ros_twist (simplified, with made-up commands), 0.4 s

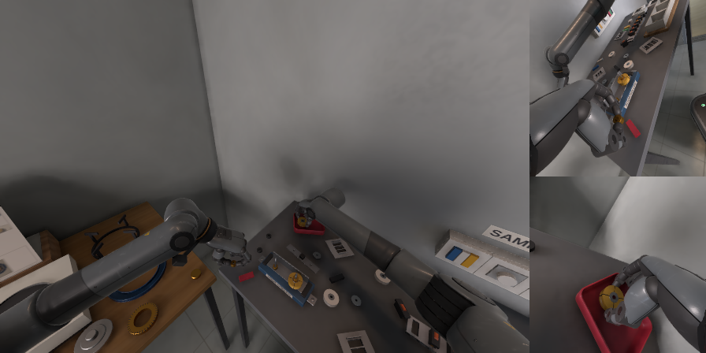R 720 -57 32, 1 0 -100, 84 54 1, 24, tips 17 19 124, 26 73 125, 6 45 63, -14 43 57. L 419 156 121, 0 -1 -100, -33 95 -1, 4, tips 17 -31 107, 25 -58 109, 6 -44 66, -13 -42 58. Base. Camera 138 16 620, 83 15 -54, 18 -98 0

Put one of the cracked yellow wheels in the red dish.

right_twist: {linear: {x: 0.001, y: 0.002, z: -0.026}, angular: {x: 0.00, y: 0.00, z: 0.00}}
right_gripper: {position: 0.009}
right_thumb: {thumb_x: 0.000, thumb_y: 0.000, thumb_z: 0.000}
right_index: {index_x: 0.000, index_y: 0.000, index_z: 0.000}
right_middle: {middle_x: 0.000, middle_y: 0.000, middle_z: 0.000}
right_ring: {ring_x: 0.000, ring_y: 0.000, ring_z: 0.000}
left_twist: {linear: {x: 0.000, y: 0.000, z: 0.000}, angular: {x: 0.00, y: 0.00, z: 0.00}}
left_gripper: {position: 0.000}
left_thumb: {thumb_x: 0.000, thumb_y: 0.000, thumb_z: 0.000}
left_index: {index_x: 0.000, index_y: 0.000, index_z: 0.000}
left_middle: {middle_x: 0.000, middle_y: 0.000, middle_z: 0.000}
left_ring: {ring_x: 0.000, ring_y: 0.000, ring_z: 0.000}
cmd_vel: {linear: {x: 0.000, y: 0.000}, angular: {z: 0.000}}
